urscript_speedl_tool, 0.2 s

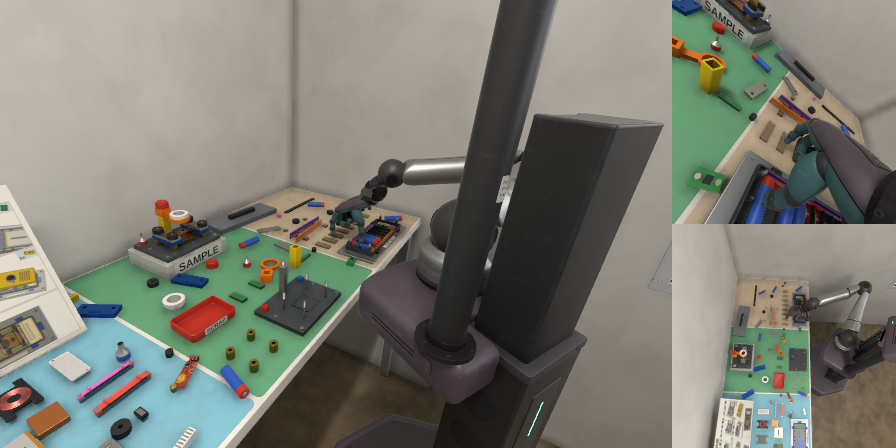R 59 445 927, 1 100 0, -88 1 47, 54, tips 15 -1 124, 15 92 125, 6 44 74, -10 41 64, -22 39 57. Base. Camera 487, 3 41 91, 100 -6 0

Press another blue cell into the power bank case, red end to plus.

speedl(in_tool([0.003, 0.001, 0.006, 0.00, 0.00, 0.00]), a=5)
rq_move(120)
set_thumb([-0.001, 0.008, -0.002])
set_index([0.000, 0.000, 0.000])
set_middle([0.000, 0.000, 0.000])
set_ring([0.000, -0.006, 0.006])
set_little([-0.001, 0.000, 0.008])
set_base([0.000, 0.000, 0.00])
